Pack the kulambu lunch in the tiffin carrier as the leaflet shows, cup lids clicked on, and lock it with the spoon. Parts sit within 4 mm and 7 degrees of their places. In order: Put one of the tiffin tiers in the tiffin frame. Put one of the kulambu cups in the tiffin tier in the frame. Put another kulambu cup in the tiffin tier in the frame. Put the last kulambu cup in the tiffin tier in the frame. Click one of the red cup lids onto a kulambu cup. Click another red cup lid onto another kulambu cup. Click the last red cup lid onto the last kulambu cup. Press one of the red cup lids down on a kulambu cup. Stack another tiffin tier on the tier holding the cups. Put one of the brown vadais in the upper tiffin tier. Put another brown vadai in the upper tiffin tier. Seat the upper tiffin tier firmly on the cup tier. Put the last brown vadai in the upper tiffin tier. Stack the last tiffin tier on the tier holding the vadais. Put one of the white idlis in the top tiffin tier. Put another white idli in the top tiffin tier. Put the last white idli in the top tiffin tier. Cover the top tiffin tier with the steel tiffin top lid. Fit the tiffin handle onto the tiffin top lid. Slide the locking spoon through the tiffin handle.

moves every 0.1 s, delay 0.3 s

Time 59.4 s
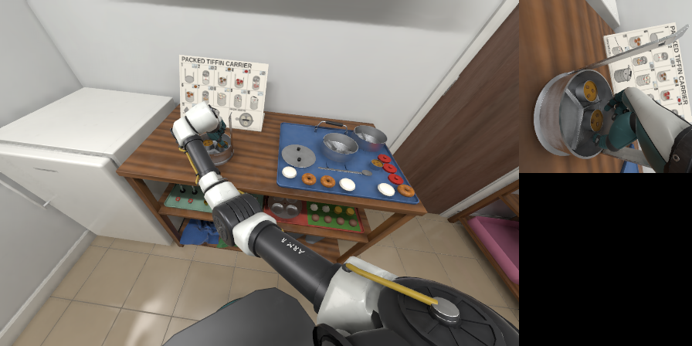C547 R466609395540589522453500588033t515513624i515580626m507543574r490540565l479539560e491591296 E475540

R510446484499497504500
R517447487500496505500
R525450491500496505500
R534455494500496506500
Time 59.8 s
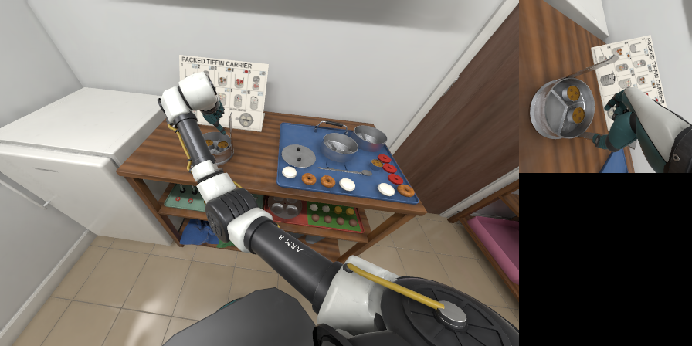C547 R467587389536591522451498587034t515513624i515581626m507543574r490540566l479539560e488586296 E475540

R542463498500496507500
R548471500500495507500
R552478502500495507500
R554485502500496507500
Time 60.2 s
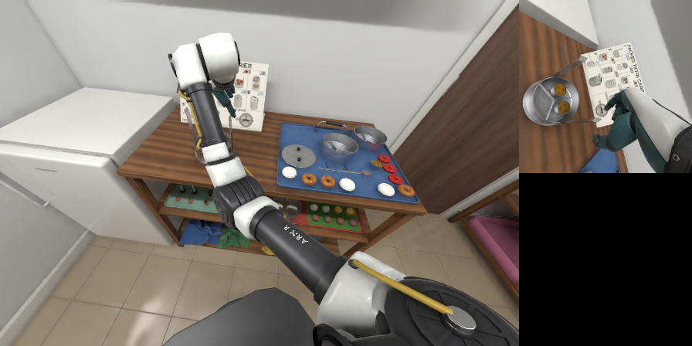C547 R479568386527593525446493584034t515513624i515581626m507543574r490540566l479539560e492582302 E475540

R555492502499496507500
R556497502499496507500
R556500502499496506500
R556503502498496506500
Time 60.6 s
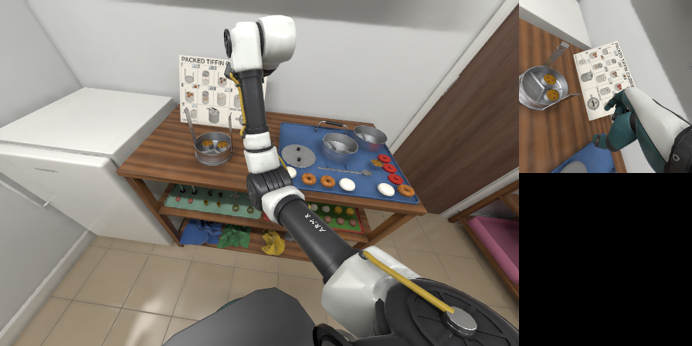C547 R500561387515595527442487580034t515513624i515581626m507543574r490540566l479539560e509582312 E475540

R555505501497496505500
R554508500497497504500
R553509499497498503500
R553511499496498502500
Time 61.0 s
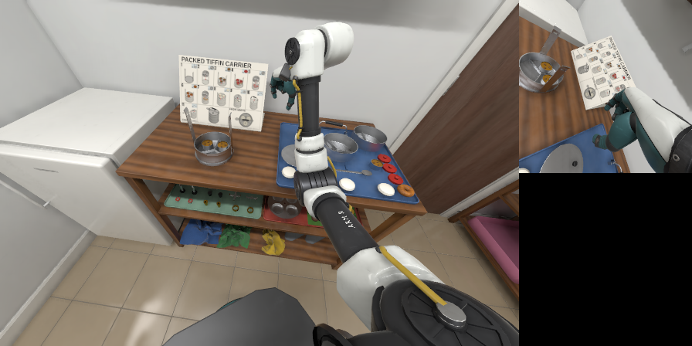C547 R524562388506597525438483577034t515513624i515581626m507543574r490540566l479539560e539585317 E475540

R553512499496498500500
R553514498495499499500
R552514498495499499500
R552515497495499498500
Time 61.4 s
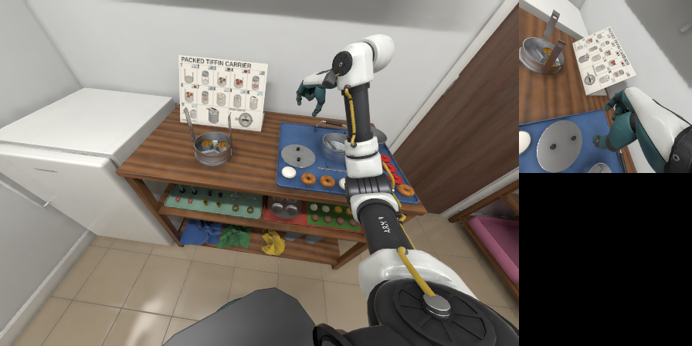C547 R546567388502598520436486576034t515513624i515581626m507543574r490540566l479539560e571583311 E475540

R551516497495499496500
R551518496494499495500
R549518495494499495500
R549519495495500495500
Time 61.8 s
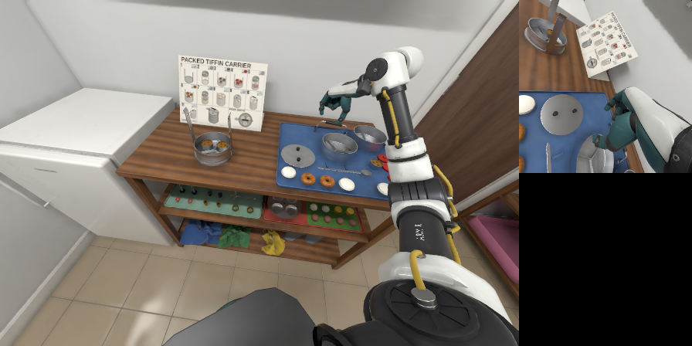C547 R568574387504599513435493575034t515513624i515581626m507543574r490540566l479539560e591576301 E475540

R549520494495500495500
R549520493495500495500
R549521492495499495500
R548523491496499496500
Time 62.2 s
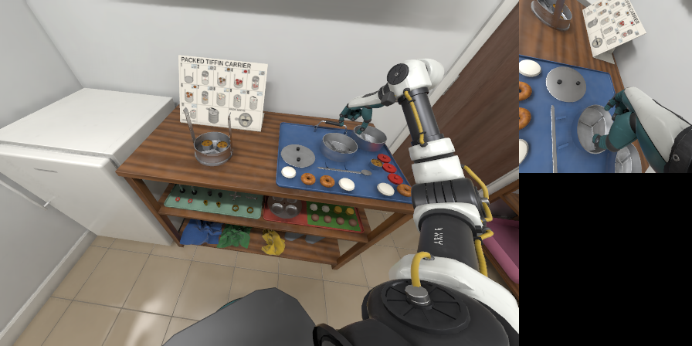C547 R590583385511599505434504575034t515513624i515581626m507543574r490540566l479539560e599570296 E475540

R547523490496499496500
R544523489497500497500
R539523489498499498500
R531521490498499498500
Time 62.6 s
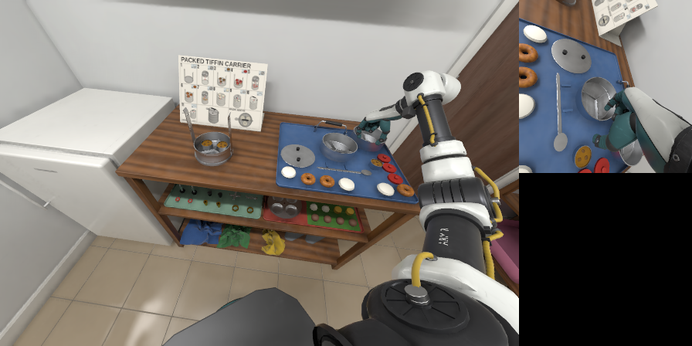C547 R611593382517599498434513574034t515513624i515581626m507543574r490540566l479539560e601568294 E475540

R520517491
R510511492
R504503494
hold
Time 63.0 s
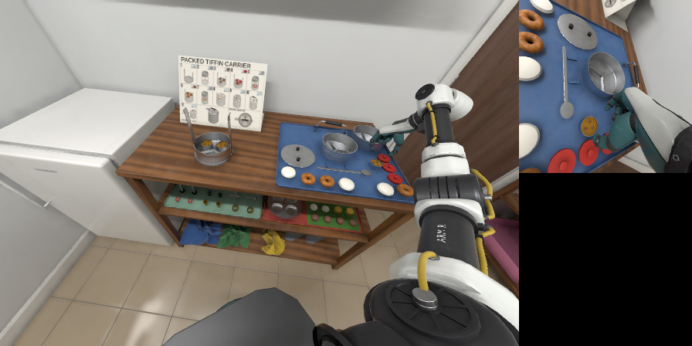C547 R626603379519598494433517572034t515513624i515581626m507543574r490540566l479539560e598567297 E475540

R498498498
hold
hold
hold
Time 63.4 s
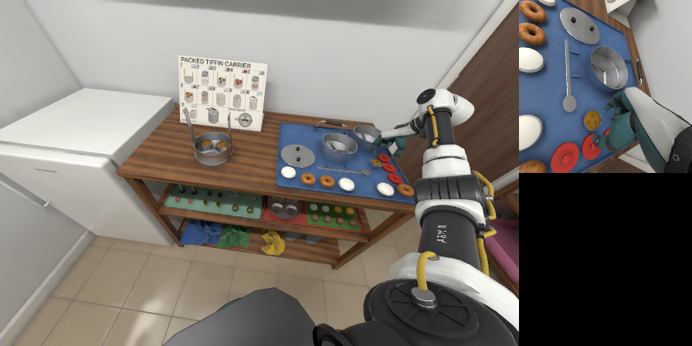C547 R629605378519598494433517572034t515513624i515581626m507543574r490540566l479539560e599567297 E475540

hold
hold
R498498496
R497498495
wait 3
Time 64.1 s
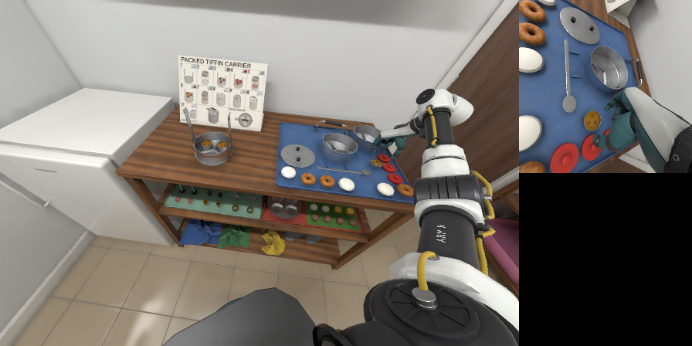C547 R629605378519598494433517572034t515513624i515581626m507543574r490540566l479539560e599568297 E475540

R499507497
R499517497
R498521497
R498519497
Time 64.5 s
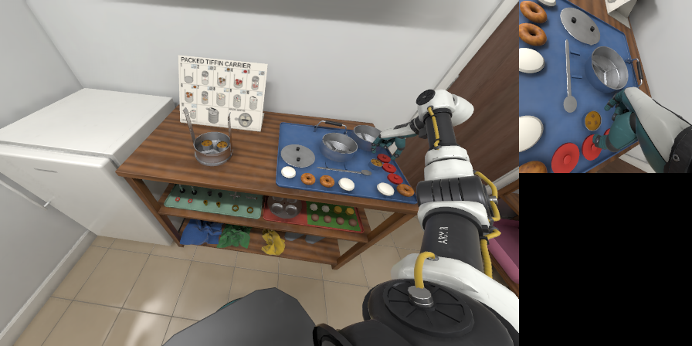C547 R628605377519598494433517572034t515513624i515581626m507543574r490540566l479539560e600567295 E475540

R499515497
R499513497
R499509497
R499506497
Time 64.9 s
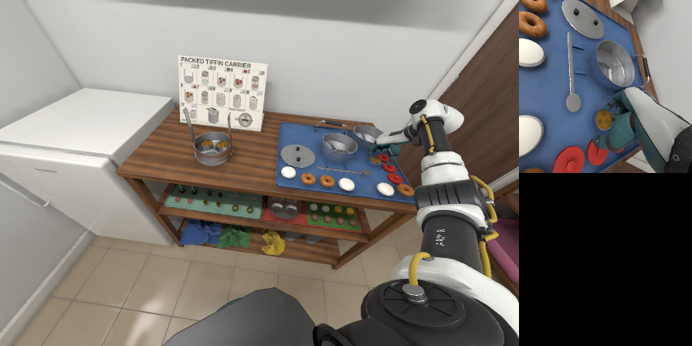C547 R628613377519598494433517572034t515513624i515581626m507543574r490540566l479539560e600570294 E475540

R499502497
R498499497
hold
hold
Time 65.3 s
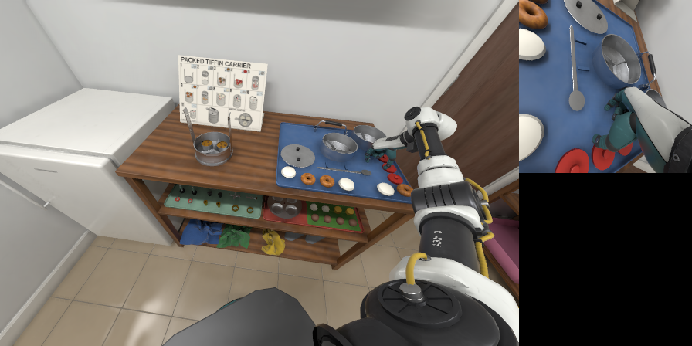C547 R629619377519598494433517572034t515513624i515581626m507543574r490540566l479539560e599572294 E475540

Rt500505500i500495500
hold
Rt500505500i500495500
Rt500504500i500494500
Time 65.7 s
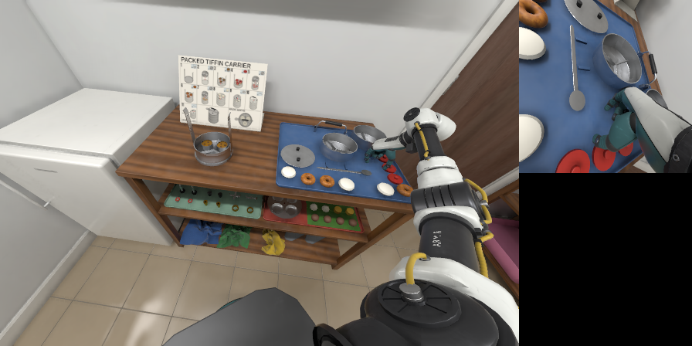C547 R629619377519598494433517572034t515513624i515581626m507543574r490540566l479539560e600572294 E475540

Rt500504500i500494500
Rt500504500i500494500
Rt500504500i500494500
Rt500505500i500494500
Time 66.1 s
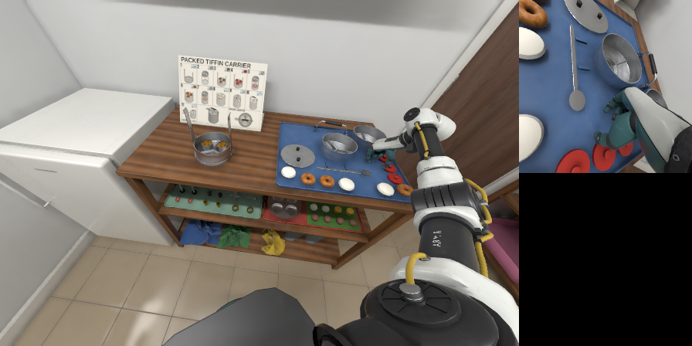C547 R629619377519598494433517572025t515518625i515574626m507543574r490540566l479539560e600572294 E475540

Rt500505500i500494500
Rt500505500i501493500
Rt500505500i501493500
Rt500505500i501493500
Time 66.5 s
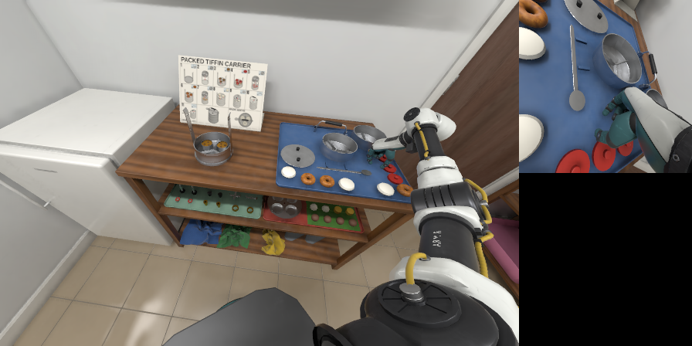C547 R629619377519598494433517572016t515524625i515566626m507543574r490540566l479539560e600572294 E475540

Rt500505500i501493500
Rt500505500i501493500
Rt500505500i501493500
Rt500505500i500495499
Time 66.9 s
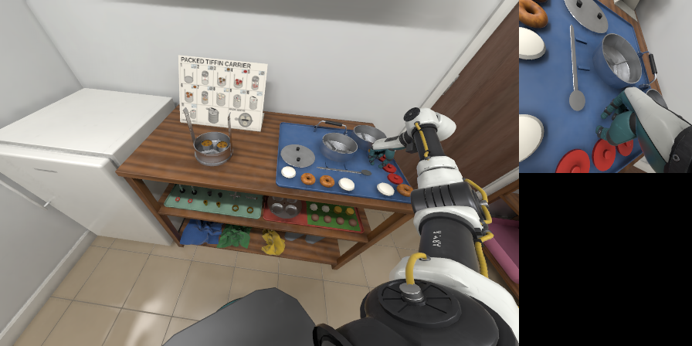C547 R629619377519598494433517572007t515529625i516559626m507543574r490540566l479539560e600572294 E475540

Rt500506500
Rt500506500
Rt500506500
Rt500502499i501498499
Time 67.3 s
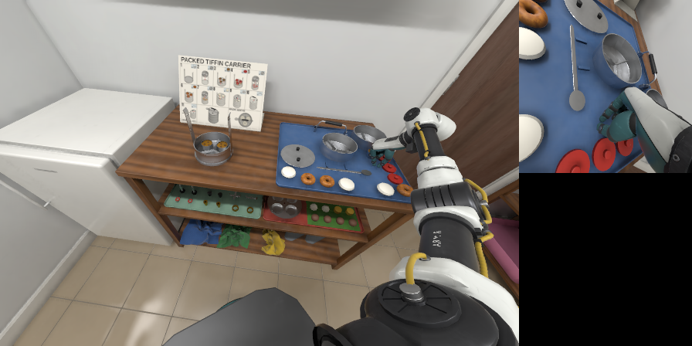C547 R629619377519598494433517572000t515535625i517551625m507543574r490540566l479539560e600572294 E475540

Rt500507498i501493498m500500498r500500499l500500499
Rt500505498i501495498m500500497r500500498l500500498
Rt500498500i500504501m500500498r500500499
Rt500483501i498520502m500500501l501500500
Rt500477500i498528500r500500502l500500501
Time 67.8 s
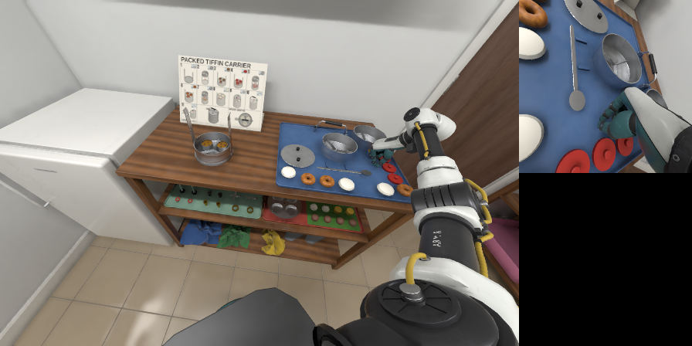C547 R629619377519598494433517572000t515539625i517551625m507543574r490540566l479539560e600572294 E475540

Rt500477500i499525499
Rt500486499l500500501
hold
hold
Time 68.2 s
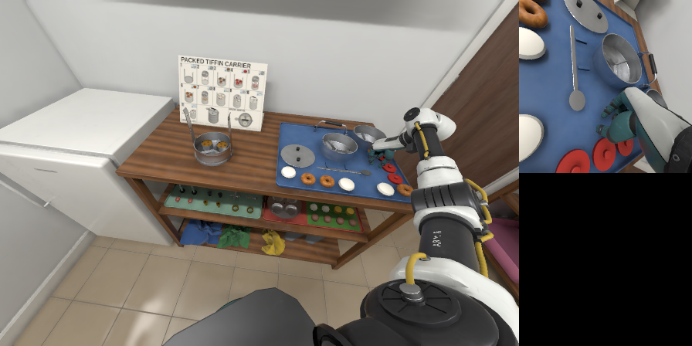C547 R629619377519598494433517572013t515527625i515567627m507543573r490540565l479539559e600572294 E475540

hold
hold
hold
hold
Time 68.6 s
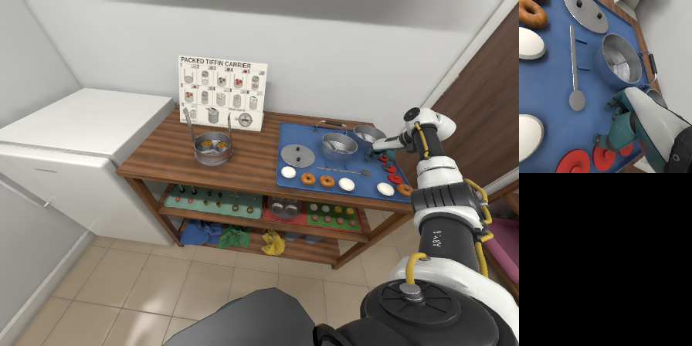C547 R629619377519598494433517572034t515513624i515581625m507543574r490540566l479539559e600572294 E475540

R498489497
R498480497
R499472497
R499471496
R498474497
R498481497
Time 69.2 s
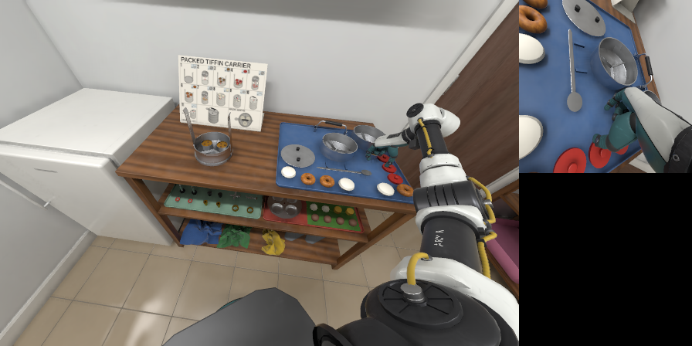C547 R628614377519598494433517572034t515513624i515581625m507543574r490540566l479539559e600571294 E475540

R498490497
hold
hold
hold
